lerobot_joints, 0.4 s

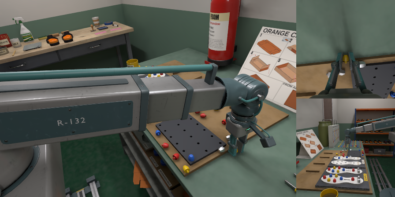R joints 7 78 80 74 0 -78 -93, 644 -78 18, 0 0 -100, -100 7 0, 17. Torso joints 706. Base. Camera 252 -359 525, 31 78 -54, 89 -44 -12
{"j1.pos": 7.4, "j2.pos": 77.8, "j3.pos": 80.5, "j4.pos": 73.7, "j5.pos": -0.1, "j6.pos": -78.0, "j7.pos": -93.3, "grip.pos": 18, "t1.pos": 705.9, "forward.pos": 0.0, "left.pos": 0.0, "turn_left.pos": 0.0}

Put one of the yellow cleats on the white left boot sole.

{"j1.pos": 6.2, "j2.pos": 79.3, "j3.pos": 79.2, "j4.pos": 72.5, "j5.pos": -2.5, "j6.pos": -78.2, "j7.pos": -93.7, "grip.pos": 0, "t1.pos": 706.0, "forward.pos": 0.0, "left.pos": 0.0, "turn_left.pos": 0.0}
